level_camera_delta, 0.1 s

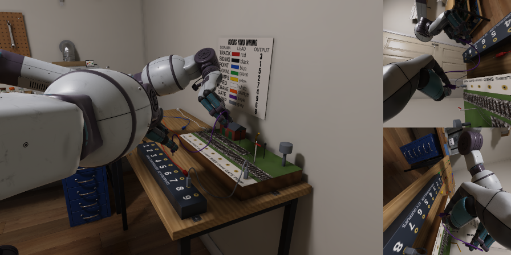R -61 306 721, 58 73 36, -46 -8 89, 0, tips 22 43 153, 24 69 155, 9 56 79. L 113 242 780, 56 71 -42, 49 13 86, 0, tips 20 -46 153, 26 -71 155, 9 -56 79. Base. Camera 445, 0 33 94, 100 -1 0

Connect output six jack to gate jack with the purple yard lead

R503513500503510500500t505521493i503479492m500500500 L511547475496500499501t505480493i502521492m500500500 B500500500
